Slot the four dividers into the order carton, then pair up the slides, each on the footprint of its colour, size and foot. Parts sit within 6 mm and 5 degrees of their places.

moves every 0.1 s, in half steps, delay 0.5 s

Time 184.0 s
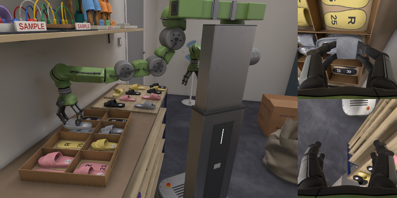C521 R585607613500600500408500461126t518426647i518574647m482574647r482426647e623572553 L401621474510599499401510508049t519533646i518468647m482467647r482533646e469559497

L502540500
L502540500
L502536500
L502526500
L502514500
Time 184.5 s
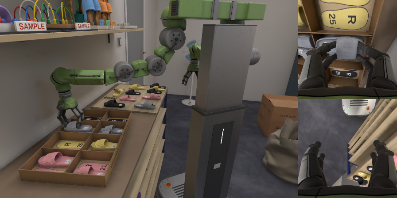C521 R585607613500600500408500461126t518426647i518574647m482574647r482426647e623572553 L401628474511599499401511508049t519533646i518468647m482467647r482533646e468561497

L504506499t500499500
L504500499
hold
hold
Li500501500r500498500
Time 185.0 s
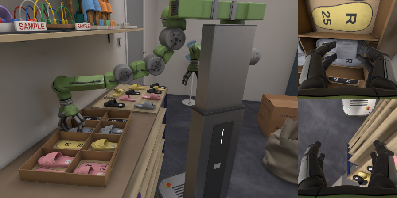C521 R585607613500600500408500461126t518426647i518574647m482574647r482426647e623572553 L401637474511599499401511508049t519533646i518468647m482467647r482533646e467564497

Lt500499500m500501500r500499500
Lt500501500i500499500m500499500r500501500
Lt500502500i500498500m500498500r500501500
Lt500503500i500497500m500498500r500502500
Lm500497500r500502500
Lt500501500m500498500r500502500
L502498500i500498500m500498500
L502496500
L502488500i500498500
L502476500
L502460500t500501500
L502448500t500501501
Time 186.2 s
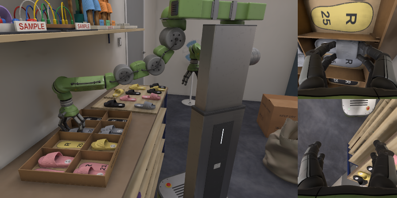C521 R585607613500600500408500461126t518426647i518574647m482574647r482426647e623572553 L401637474511599499401511508054t519536646i518465647m482464647r482535646e468564497

L505444505r500501501
L508448515
L513462543
L521478570502502500500
L531492599
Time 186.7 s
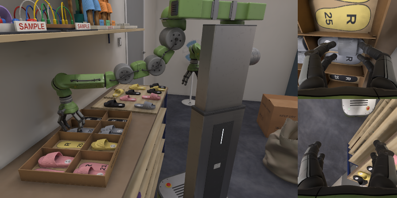C521 R585607613500600500408500461126t518426647i518574647m482574647r482426647e623572553 L401630474511599499401511508057t519536646i518464647m482464647r482536646e468562497

L535496617500502500500
L536500626500502498500
L536500626500502498500
L536500626502502500500
L536500624502504500500
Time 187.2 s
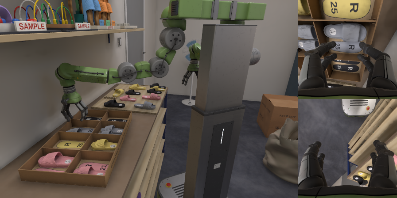C521 R585607613500600500408500461126t518426647i518574647m482574647r482426647e623572553 L405622488510599499401510509057t519537647i518464647m482464647r482537647e474564504

L536498624
L538498624
L536498626502502500500
L536500626
L538502626502504498500
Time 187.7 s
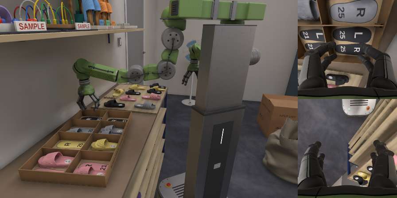C521 R585607614500600500408500461126t518426647i518574647m482574647r482426647e623572553 L414622521510599498401510511057t519537647i518464647m482464647r482537647e484569518

L536502622
L533506613500502500500
L531508599
L524512580502502500500
L517512556
